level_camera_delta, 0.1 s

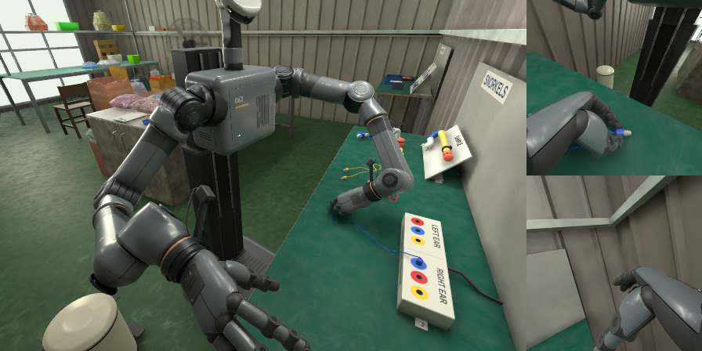R 21 317 180, 85 52 -3, 16 -32 -93, 96, tips 17 -13 122, 29 106 123, 6 107 125, -18 107 121. L 269 546 707, -8 79 61, 92 -18 35, 1, tips 17 -34 123, 24 -57 125, 6 -44 66, -13 -42 59. Base. Camera 559, 0 51 86, 100 0 0

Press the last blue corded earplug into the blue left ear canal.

R500500500 L500501500500500500499t501491498i499509497m500499498r500499499 B500500500
